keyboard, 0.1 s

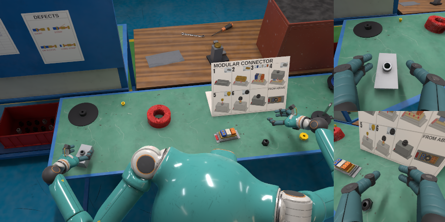R 517 1105 847, -49 57 66, 81 0 59, 40, tips 0 -29 146, 12 28 146, -12 28 146. L -433 1132 676, 19 57 80, 97 -1 -22, 75, tips 0 47 146, 12 -46 147, -12 -46 147. Base. Camera 1221, -2 78 63, 100 2 0

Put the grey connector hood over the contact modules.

R> x1 L> a2 f8
